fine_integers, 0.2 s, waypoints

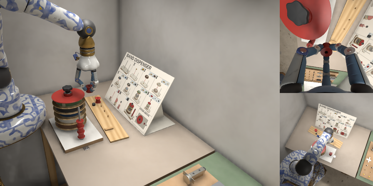R 391 -159 221, -1 0 -100, 96 -28 -1, 18, tips 0 -17 146, 16 9 146, -14 8 146. Base. Camera 64 -1043 676, 49 74 -46, 84 -54 4
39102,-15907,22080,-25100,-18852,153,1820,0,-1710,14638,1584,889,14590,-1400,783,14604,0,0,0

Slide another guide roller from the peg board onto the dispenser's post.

35562,-19577,23080,-25553,-18305,128,380,0,-973,14278,516,280,14031,-317,177,14029,7,29,0
